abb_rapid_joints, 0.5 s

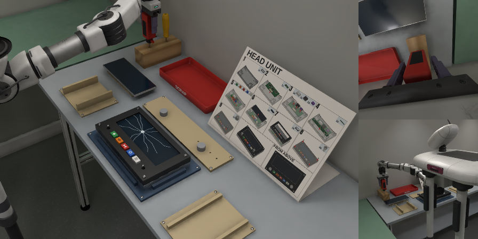R joints 10 101 -90 54 -80 96 44, 874 197 1017, 0 1 -100, 0 100 1, 66. Torso joints 643. Base. Camera 99 -1079 1804, 45 61 -65, 81 -58 1
MoveAbsJ [10.4,101.3,-90.1,54.2,-80.3,96.1,44.3], vmax, fine, tool0;
g_MoveTo 66.1;
Set_torso [642.6];
Set_base [0.0,0.0,0.0];

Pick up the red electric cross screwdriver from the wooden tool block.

MoveAbsJ [10.5,101.3,-90.1,54.3,-80.3,96.0,44.4], vmax, fine, tool0;
g_MoveTo 31.9;
Set_base [0.1,0.1,0.0];
